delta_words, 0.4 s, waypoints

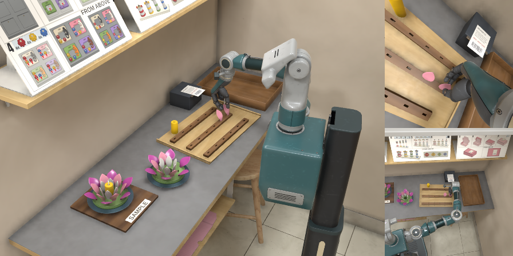R 144 1067 1765, 36 90 -25, -75 44 49, 16, tips 14 32 125, 24 62 126, 6 62 126, -10 40 66, -21 39 60. Base. Camera 1125, 0 56 83, 100 0 0

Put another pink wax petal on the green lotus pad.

R right 0 close 16t501510499i500490499m500491499r500500500l500500500 B500500500
